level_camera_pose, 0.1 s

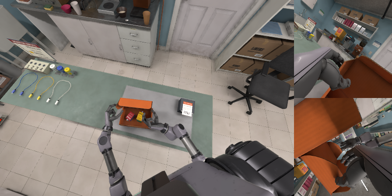R 11 681 152, -36 -38 85, -93 13 -33, 44, tips 15 17 124, 23 76 125, 5 76 125, -11 40 66, -27 37 60. L -201 679 184, 68 24 70, 68 16 -71, 44, tips 15 -17 124, 23 -76 125, 5 -76 125, -11 -40 66, -27 -38 59. Base. Camera 869, 0 93 36, 100 0 0
R503670288464462585407513467044t500500500i500500500m500500500r500500500l500500500 L450670296568524570568516429044t500500500i500500500m500500500r500500500l500500500 B500500500

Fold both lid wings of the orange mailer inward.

R509670288463463585407513465045t500499500i500502500m500502500 L446669296567526570569515429043i500501500l500500499
